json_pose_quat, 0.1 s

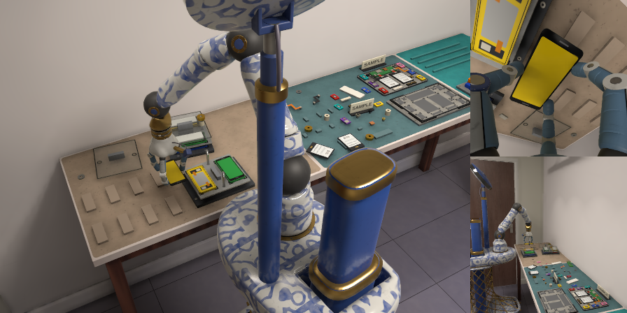R 427 173 91, 0 1 -100, 12 99 1, 69, tips 0 -44 147, 36 21 146, -37 21 147. Base. Camera -598 571 1046, 65 -41 -64, -56 -83 -4
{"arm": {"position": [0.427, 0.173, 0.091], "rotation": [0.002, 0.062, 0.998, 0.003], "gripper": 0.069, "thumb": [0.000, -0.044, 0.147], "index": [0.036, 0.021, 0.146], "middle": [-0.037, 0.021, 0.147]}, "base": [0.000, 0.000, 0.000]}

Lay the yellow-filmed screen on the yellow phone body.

{"arm": {"position": [0.404, 0.124, 0.085], "rotation": [-0.001, 0.066, 0.998, 0.000], "gripper": 0.055, "thumb": [0.000, -0.037, 0.146], "index": [0.032, 0.015, 0.145], "middle": [-0.032, 0.015, 0.146]}}
